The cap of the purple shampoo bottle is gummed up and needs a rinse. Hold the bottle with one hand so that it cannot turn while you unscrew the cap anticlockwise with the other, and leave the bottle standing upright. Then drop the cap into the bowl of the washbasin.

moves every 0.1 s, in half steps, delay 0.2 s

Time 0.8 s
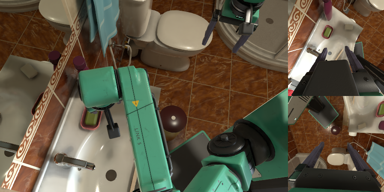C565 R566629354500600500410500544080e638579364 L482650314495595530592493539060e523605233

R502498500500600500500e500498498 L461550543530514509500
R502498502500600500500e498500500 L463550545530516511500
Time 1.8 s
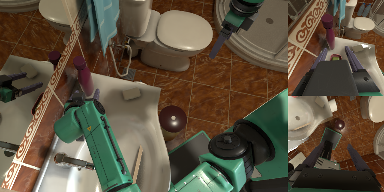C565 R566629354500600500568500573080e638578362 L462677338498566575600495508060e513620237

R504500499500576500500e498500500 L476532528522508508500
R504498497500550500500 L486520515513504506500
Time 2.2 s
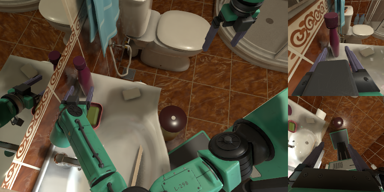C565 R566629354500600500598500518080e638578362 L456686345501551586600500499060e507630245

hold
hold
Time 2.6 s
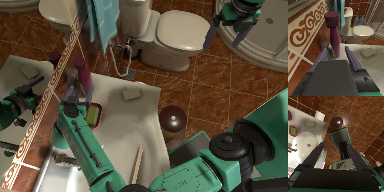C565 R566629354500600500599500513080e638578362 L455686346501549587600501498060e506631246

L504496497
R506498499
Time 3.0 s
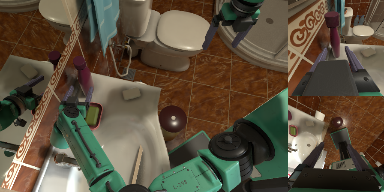C565 R566629354500600500599500513080e638578362 L455686345501549587600500498060e506631246

hold
L502510522498500500500
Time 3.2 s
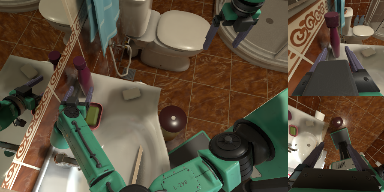C565 R567629354500600500599500513080e639578362 L455686345501549587600500498060e506631246

L502524546
L503536562
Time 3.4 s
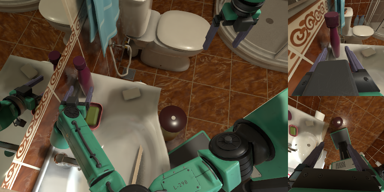C565 R567629354500600500599500513080e639578362 L455687347502550587600500498060e506632248

L502542571
L503536564500498500500
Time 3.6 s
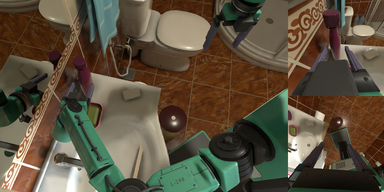C565 R567629354500600500599500513080e639578362 L455690352502550586600500498060e505634250

L502528550
L502520538
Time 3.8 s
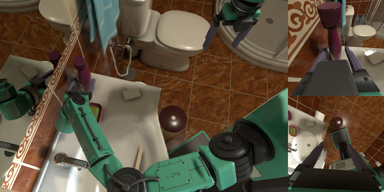C565 R566629355500600500599500513080e639578362 L455696362502550586600500498060e503641259

L503514528
L503508516
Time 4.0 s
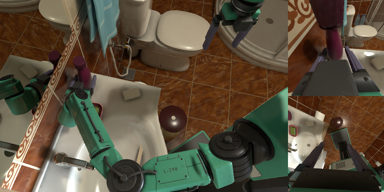C565 R566629354500600500599500513080e639578362 L455699366502550586600500498060e502643263

hold
L502498500500500500500
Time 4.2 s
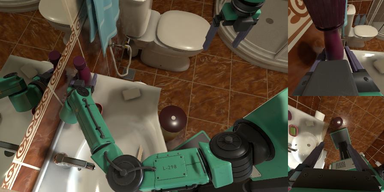C565 R567629354500600500599500513080e639578362 L455700368502550586600500498060e502644264

L502496498500500500460
L504496499500500500460
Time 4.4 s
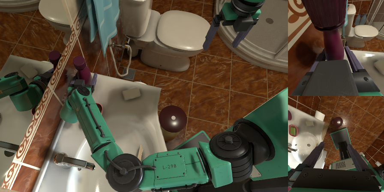C565 R566629354500600500599500513080e639578362 L455700368501550586600500498060e502645265

L504498499500500500460
L504498499500500500490
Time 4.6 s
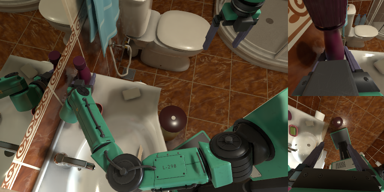C565 R566629354500600500599500513080e639578362 L455700368501550586600500498046e502645265

L504498499500500500490
L504498499500500500490
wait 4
R494506499500508500500 L504482499
R480514501500518500500 L508464499500502500500
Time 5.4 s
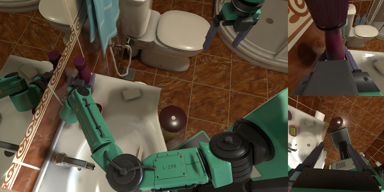C565 R566629354500600500599500513080e639578362 L455700368501550586600500498046e502645265

R464526504500528500500 L518446499500504502500
R450534504502534502500 L540442497500510502500
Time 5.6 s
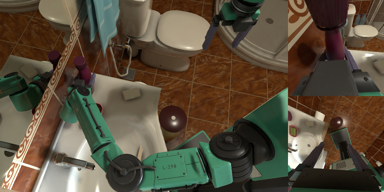C565 R565630354500600500600500509080e636578361 L456698368502551586600499498046e502643263

R438542506502536502500 L570456496502518500500
R428546508500536502500 L595474496502524500500
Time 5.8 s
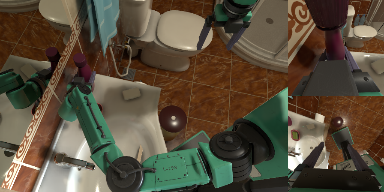C565 R560634355501600500600499497080e631578361 L458693368503551586600500496046e502640260

R424550509500538502500 L607490494500526500500
R427550510500538502500 L608500494500528500500
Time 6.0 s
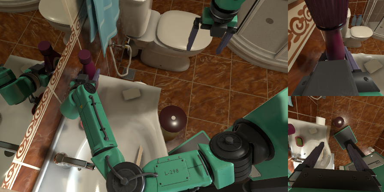C565 R552639356501600500599499483080e623581360 L467689368510550586599500489046e503638257

R436544507500536502500e433550501 L609502496502530500500
R446536505503536504500e442556508 L610502493500528498500
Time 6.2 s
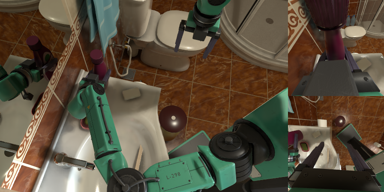C565 R543644357501600500595499469080e614585358 L478689367518551584598500479046e504637254

R462524504503538504500e459546507 L610502493500528498500
R480512503500538502500e474530502 L610502491500528500500
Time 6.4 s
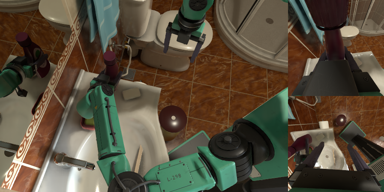C565 R538648358501600500591499459080e611588359 L487689367525550583596500471046e504637253

R494504501500538502500e488516502 L610502491500528500500
R502500498500536502500 L608502492500528500500
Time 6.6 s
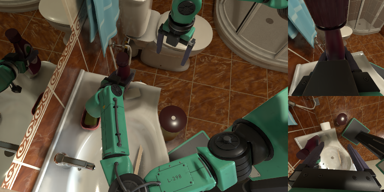C565 R532652358501600500582499443080e605594359 L501690366536550579591500459046e504636252

R504498499500536502500e497506505 L608502492500528500500
R504498499502536500500 L602504491500526500500
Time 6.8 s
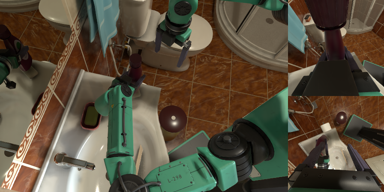C565 R532652359500600500575500434080e605595360 L510691365542550576588500452046e504636252

R504500499500530500500 L586504493500522500500
R502500500500522502500 L564500493500518500500
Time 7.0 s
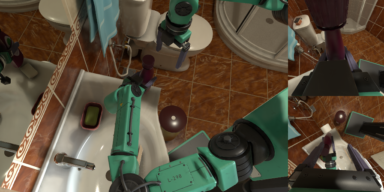C565 R532652359500600500563500422080e604595360 L525691364551551570581500441046e504638253

R504498499 L536498496
R504498497500502500500 L514496498
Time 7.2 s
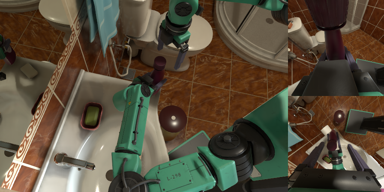C565 R532652359500600500556500417080e605595360 L532692364555551566577500436046e504638253

R504498497
hold
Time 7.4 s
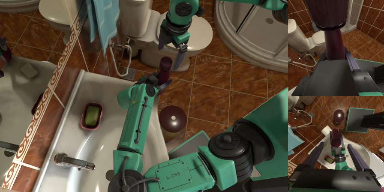C565 R532652359500600500552501414080e605595360 L536692364558551564574500433046e504639254

R504500499500500500484
R504516499
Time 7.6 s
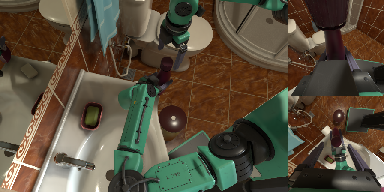C565 R532652358500600500552500414080e605595360 L536692363558550564574500433046e504639254

R504532499
R502538500
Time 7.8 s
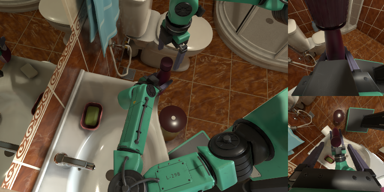C565 R531652359500600500552500414080e605595360 L536692363558550564574500433046e504639254

R502538500
R504532497
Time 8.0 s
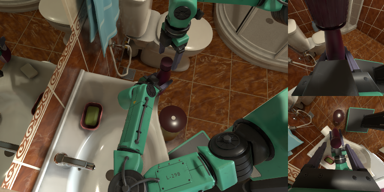C565 R531657359500600500552500414064e604597361 L536692363558550564574500433046e504639254

R504524497
R504512499
